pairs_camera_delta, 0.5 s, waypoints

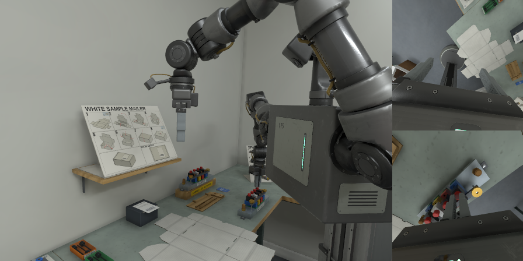R 374 334 1399, -4 99 12, 91 -2 42, 9. L -43 9 637, -3 99 12, -8 -12 99, 110. Camera 605, 3 -99 -12

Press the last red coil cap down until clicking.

R: position x=+0 y=+4 z=+0 rotation rx=+0.2 ry=+0.0 rz=+0.0 grip=+17 | L: position x=+0 y=+0 z=-1 rotation rx=+0.1 ry=-0.1 rz=+0.0
